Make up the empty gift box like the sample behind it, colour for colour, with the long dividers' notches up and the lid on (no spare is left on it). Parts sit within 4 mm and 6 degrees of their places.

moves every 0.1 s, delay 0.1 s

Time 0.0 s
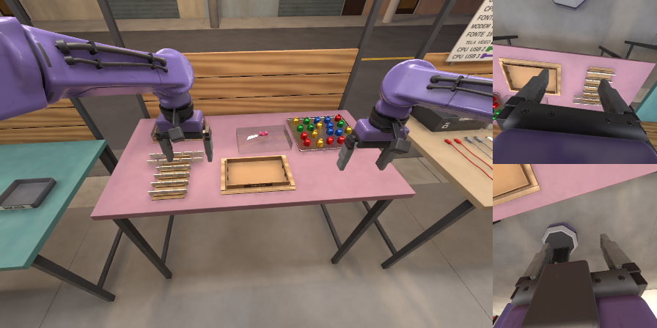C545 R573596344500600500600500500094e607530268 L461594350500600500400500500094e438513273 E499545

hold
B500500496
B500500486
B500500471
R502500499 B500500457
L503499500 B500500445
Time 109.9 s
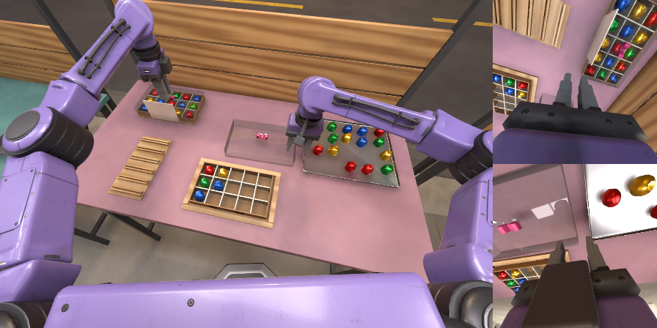C558 R545636352500600500598500478042e608575295 L433612387500600500505500600017e414569306 E498558

R551510521
R538512516e508507492
R525513510
R512509505
hold
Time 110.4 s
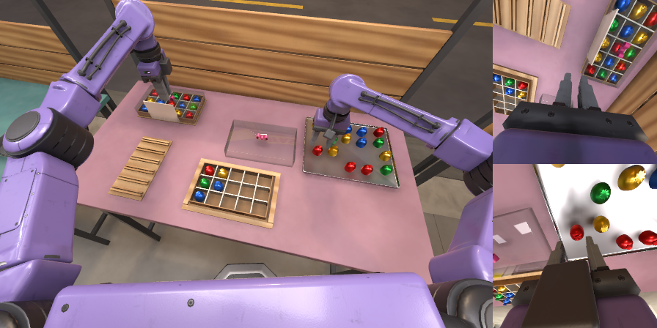C558 R563640359500600500598500478042e611576291 L433612387500600500505500600017e414569306 E498558

R501501500
hold
hold
R499510499
R499519499
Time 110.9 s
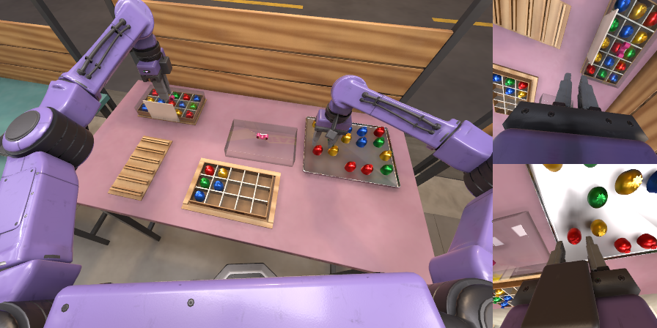C558 R564641360500600500598500478042e611576291 L433612387500600500505500600017e415569306 E498558

R499524499
R500519500
R500512499
R500505499
hold
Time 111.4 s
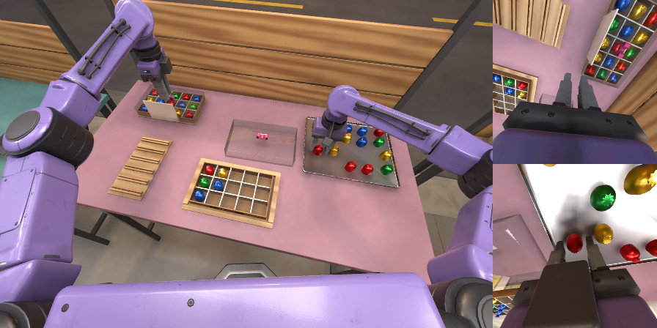C558 R564649359500600500598500478042e611579292 L433612387500600500505500600017e415569306 E498558

hold
R500499500500500500484
hold
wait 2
R499500500500500500493
R499500500500500500504
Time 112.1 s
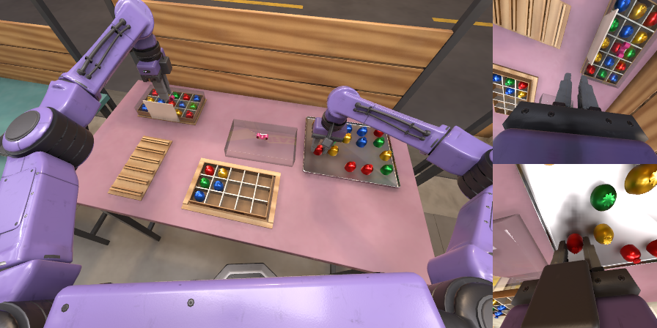C558 R564649359500600500598500478032e611579292 L433612387500600500505500600017e415569306 E498558

hold
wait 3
R500487500
R498474499e502493499
R488463494e502489499
R474461486e499488502
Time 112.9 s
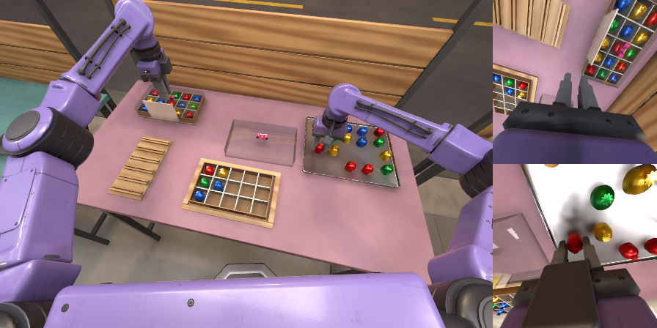C558 R563644359500600500598500478032e611577291 L433612387500600500505500600017e415569306 E498558

R459469478
R449480473
R444490470
R442495470e482494517
R442498469e479498517
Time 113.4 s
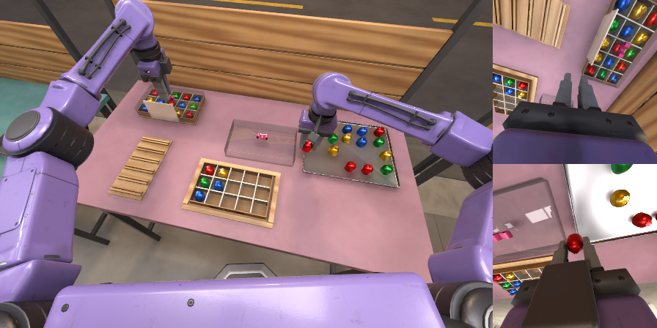C558 R543633349501600500598499478032e606571296 L433612387500600500505500600017e415569306 E498558

R442499469e475499519
R442499469e471498520
R442500469e468496520
R442500469e464495520
R442500469e461494519
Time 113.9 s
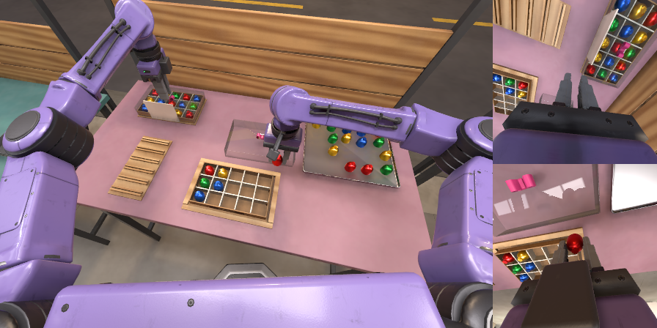C558 R517633336501600500598499478032e593570305 L433612387500600500505500600017e415569306 E498558

R442500469e457496518
R442500469e454496516
R442501469e450499514
R442503469e448499511
R443507470e448502507
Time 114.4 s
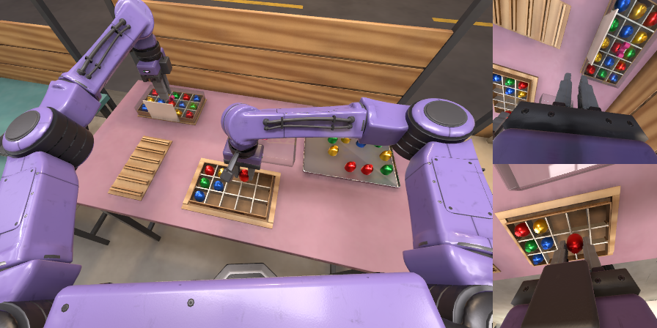C558 R491634322501600500598499478032e571569312 L433612387500600500505500600017e415569306 E498558

R447512472e449506504
R461522479e461513502
R476529487e476517500 Le500497501
R490531494e489519499
R497524499e497517499
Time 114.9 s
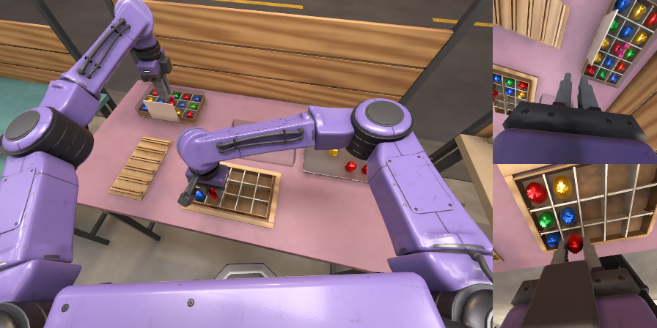C558 R473642312501600500598499478032e555574313 L433612387500600500505500600017e415569306 E498558

R500514501e501508500
Re500505500
hold
hold
R501501500
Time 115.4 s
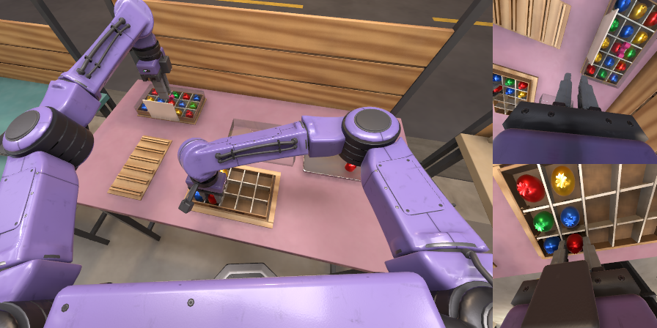C558 R473646312500600500598500478032e555576313 L433611387500600500505500600017e415569306 E498558

R501500500500500500510
R501500500500500500505
R500500500
hold
R500498500
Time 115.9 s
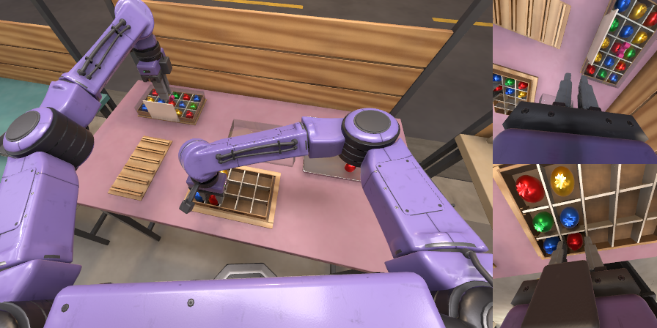C558 R473647312500600500598500478037e555576313 L433612387500600500505500600017e415569306 E498558

R502487501
R507476503500500500505
R522472510e525485502
R539476517e540488499
R552484523e553492496
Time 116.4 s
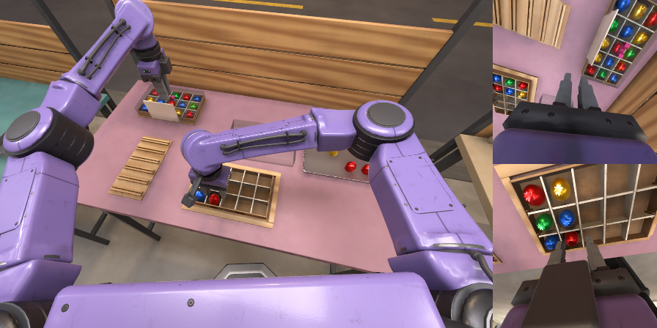C558 R480638315500600500598500478042e563571313 L433612387500600500505500600017e415569306 E498558

R558490526e555496493
R559495526e554499488
R559498526e551501486
R559501525e549504483
R559500526e547503480
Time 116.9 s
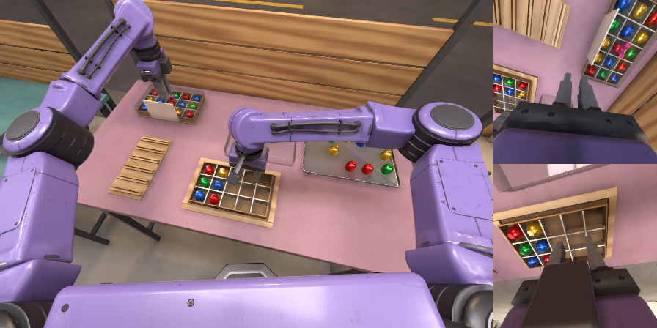C558 R505635326500600500598500478042e587570308 L433611387500600500505500600017e415569306 E498558

R560501526e545504478
R559500527e540503477
R559500526e537502476
R558500526e534503475
R558500526e530502476
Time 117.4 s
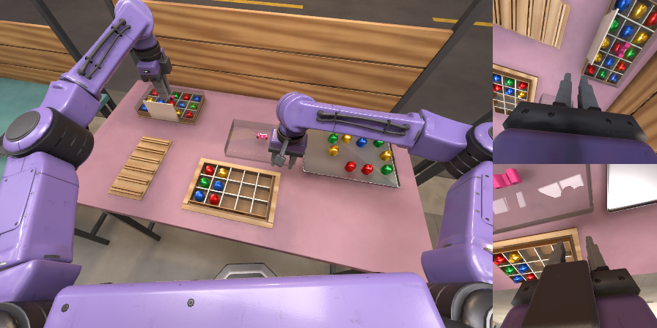C558 R531635338500600500598500478042e605572298 L433611387500600500505500600017e415569306 E498558

R558500526e526502477
R559501526e522501479
R559501526e518503481
R558501526e516503482
R557503525e512504486
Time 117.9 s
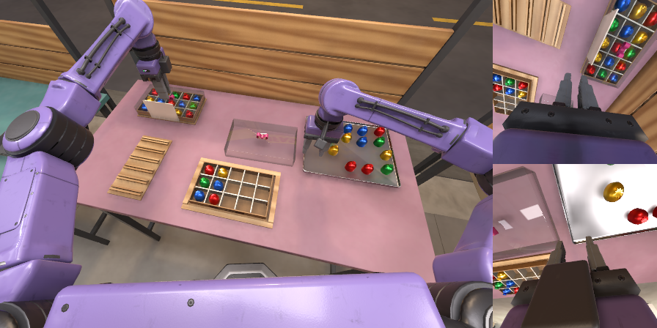C558 R557635350500600499598500478042e614573288 L433611387500600500505500600017e415569306 E498558

R553506523e509503489
R548509521e506505492
R536511516
R523512510
R511510505
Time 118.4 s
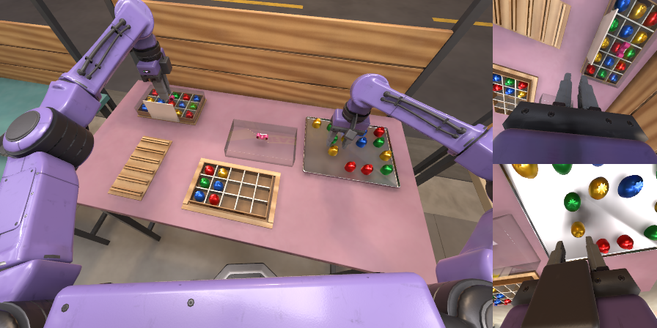C558 R577640358500600499598500478042e617575285 L433612387500600500505500600017e414569306 E498558

hold
hold
hold
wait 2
R500510500e500506500
R500519500e499511501
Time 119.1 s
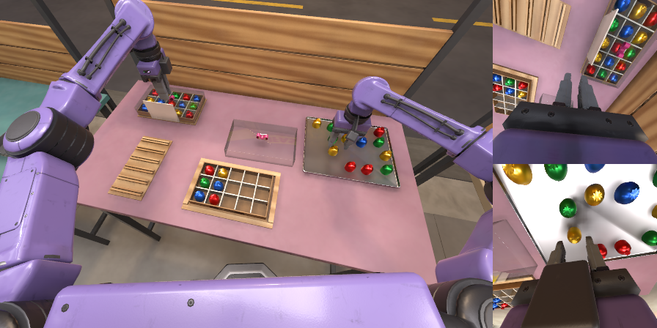C558 R578641359500600500598500478042e617576285 L433612387500600500505500600017e415569306 E498558

R500523500
R499519501
R499512500
hold
hold
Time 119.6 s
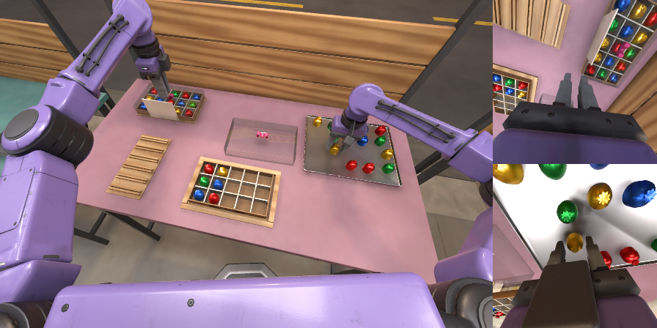C558 R577647359500600500598500478042e616577286 L433609387500600500505500600017e415568306 E498558

hold
R501500500500500500485
hold
hold
hold
